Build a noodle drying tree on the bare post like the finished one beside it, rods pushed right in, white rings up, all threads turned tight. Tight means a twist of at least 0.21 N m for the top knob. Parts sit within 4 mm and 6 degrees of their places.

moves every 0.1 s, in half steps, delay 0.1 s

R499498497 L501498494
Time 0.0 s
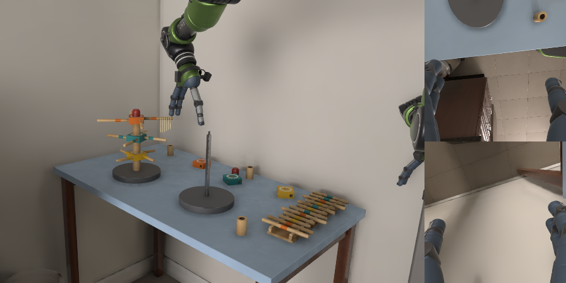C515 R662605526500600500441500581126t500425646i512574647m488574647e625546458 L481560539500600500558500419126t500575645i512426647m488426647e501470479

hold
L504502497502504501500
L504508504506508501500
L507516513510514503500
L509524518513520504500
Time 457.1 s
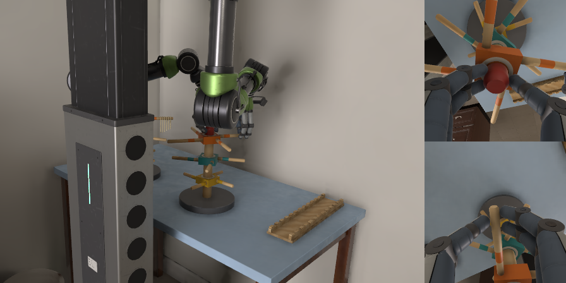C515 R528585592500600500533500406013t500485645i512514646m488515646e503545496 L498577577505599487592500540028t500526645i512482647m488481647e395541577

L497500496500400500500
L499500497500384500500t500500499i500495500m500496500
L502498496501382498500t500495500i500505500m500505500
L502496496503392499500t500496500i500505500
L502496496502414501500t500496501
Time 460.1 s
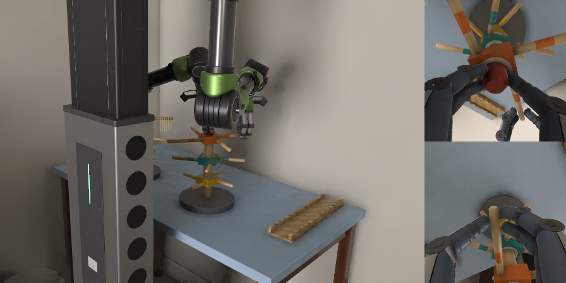C515 R528585592500600500533500406013t500485645i512514646m488515646e503545496 L498577577514599499507500600026t500524646i512483647m488480647e408544581

L499498502500600500500i500508497m500509497
L500498500500616500500i500508497m500509497
L500498500499618497500t500487496i500509497m500510497
L500498500499608497500t500486495i500510496m500511496
L501496498500586496500t500485494i500511496m500512496
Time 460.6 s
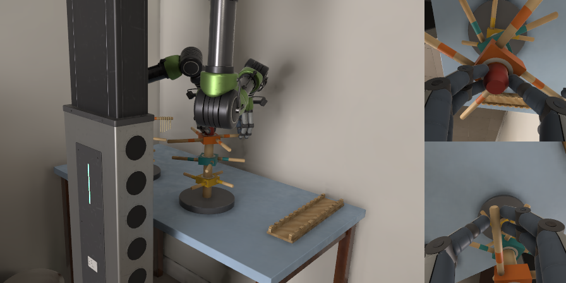C515 R528585592500600500533500406013t500485645i512514646m488515646e503545496 L498578577508599490570502571023t500523645i512484646m488482646e398542580

L501496498500558496500
L499496497499532497500t500485495
hold
hold
hold
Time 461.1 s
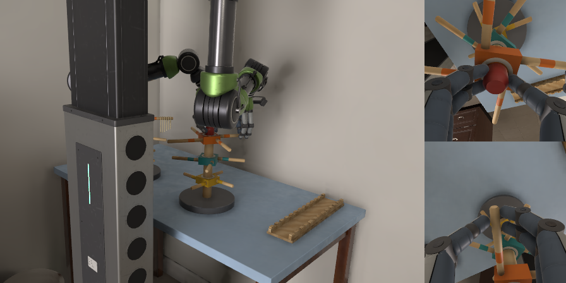C515 R528585592500600500533500406013t500485645i512514646m488515646e503545496 L498577577505599487593500536023t500523645i512484646m488482646e395541576

L499496497501500498500
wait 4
Lt500489496i500508497m500509497
Lt500496499i500503499m500503499
Lt500501500i500499500m500499500
Lt500502500i500498500m500498500
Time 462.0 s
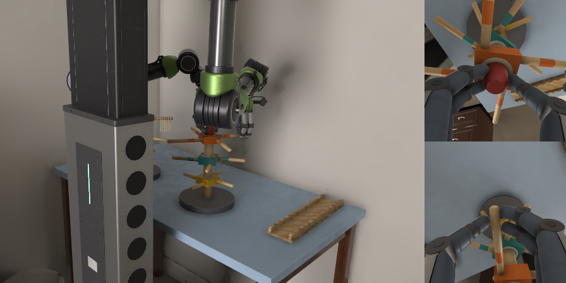C515 R528585592500600500533500406013t500485645i512514646m488515646e503545496 L498577577505599487593500536024t500524645i512483646m488482646e395541576

Lt500503500i500497500m500497500
Lt500504500i500497500m500496500
Li500497500m500497500
Lt500500499
L498500499500498500500t500499500i500495500m500497500
L496500498500488500500
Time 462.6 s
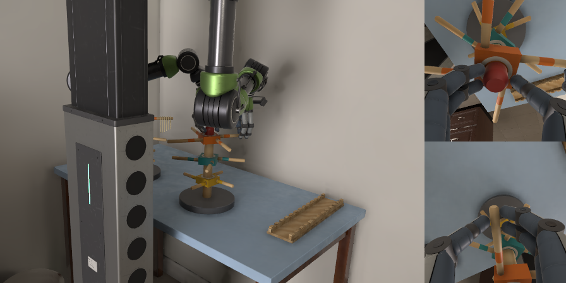C515 R528585592500600500533500406013t500485645i512514646m488515646e503545496 L498577577505599487593500536033t500528645i512478647m488477647e395541576

L496500498500470500500
L497500496501440503500
L497500496501412503500m500499500
L497500496500390500500
L499498497501380498500t500496500i500504500m500504500
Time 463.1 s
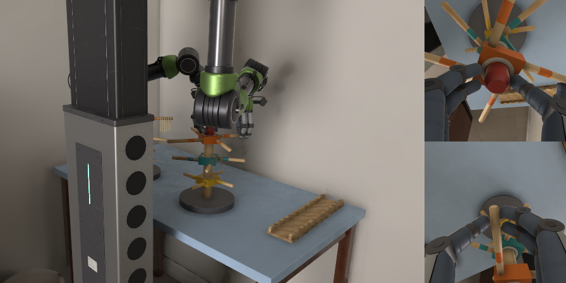C515 R528585592500600500533500406013t500485645i512514646m488515646e503545496 L498577577508599489578501562036t500527645i512474647m488475647e396541579

L502498496501386498500t500501500i500505500m500505500
L502498496503400499500t500501500i500505500m500505500
L500498496502430501500i500505500m500505500
L499498497502458501500i500505500m500505500
L498498499499492502500i500505500m500505500
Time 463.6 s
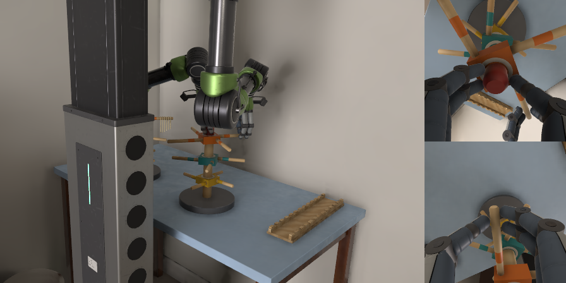C515 R528585592500600500533500406013t500485645i512514646m488515646e503545496 L498577577514599498511500599031t500527645i512479647m488479647e407544581

L498500499500520500500i500505500m500501500
L497500501500554500500t500499500i500501499m500502499
L497500501500580500500t500494499i500505498m500505498
L496500503500600500500t500488497i500508497m500509497
L499498502500610500500t500485495i500511496m500512496
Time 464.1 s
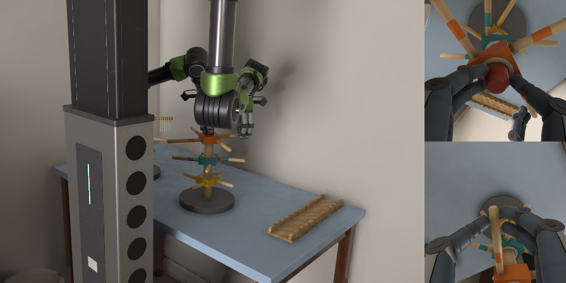C515 R528585592500600500533500406013t500485645i512514646m488515646e503545496 L498577577513599496530500595027t500526645i512483646m488482646e404543581

L499498502501604498500t500487496
L500496500499590497500t500490497i500508497m500509497
L500496500500564496500t500497499i500503499m500503499
L501496498499538497500t500501500i500499500m500499500
L501496498501508498500t500503500i500497500m500498500
